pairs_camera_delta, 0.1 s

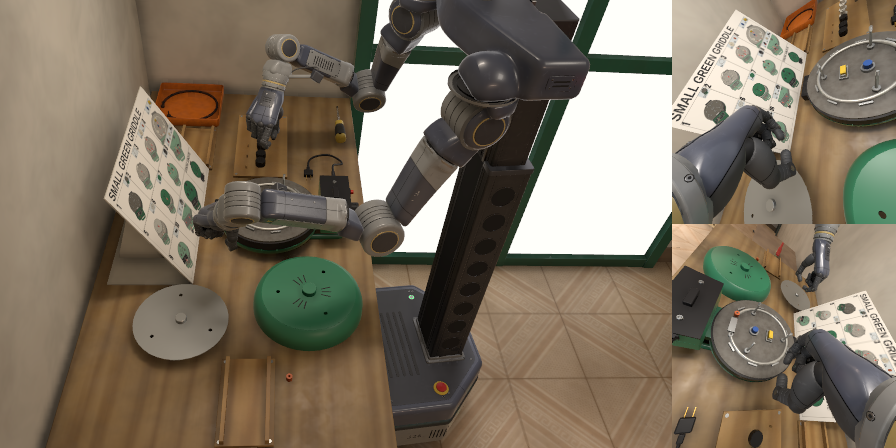R -168 -205 1532, -8 71 69, -30 65 -70, 7, tips 17 31 106, 18 63 108, 6 43 74, -10 40 66, -22 39 60. L -244 39 1307, -7 72 69, 62 58 -53, 8, tips 18 -31 106, 18 -64 108, 7 -44 74, -10 -40 66, -21 -39 59. Base. Camera 1092, 8 -72 -69

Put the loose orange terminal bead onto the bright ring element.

R: position x=+0 y=+0 z=+0 rotation rx=+0.0 ry=-0.1 rz=-0.1 grip=+1 thumb thumb_x=+0 thumb_y=+0 thumb_z=+0 index index_x=+0 index_y=+0 index_z=+0 middle middle_x=+0 middle_y=+0 middle_z=+0 ring ring_x=+0 ring_y=+0 ring_z=+0 little little_x=+0 little_y=+0 little_z=+0 | L: position x=-27 y=+38 z=-20 rotation rx=+0.5 ry=-9.6 rz=-8.8 grip=-1 thumb thumb_x=+0 thumb_y=+0 thumb_z=+0 index index_x=+0 index_y=+0 index_z=+0 middle middle_x=+0 middle_y=+0 middle_z=+0 ring ring_x=+0 ring_y=+0 ring_z=+0 little little_x=+0 little_y=+0 little_z=+0 | base forward=+0 left=+0 turn_left=+0.0
